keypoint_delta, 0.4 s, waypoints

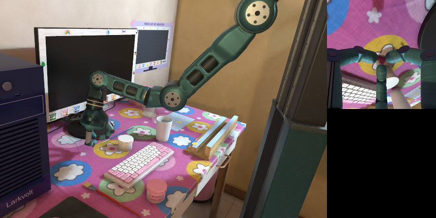R -205 488 852, 2 95 30, 22 -30 93, 17, tips 0 -16 136, 15 8 136, -15 9 136. Base. Camera 548, 4 36 93, 99 -11 0

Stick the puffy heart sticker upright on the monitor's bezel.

R489470465488459597466453561t500501499i497498498m503498498 B500500500
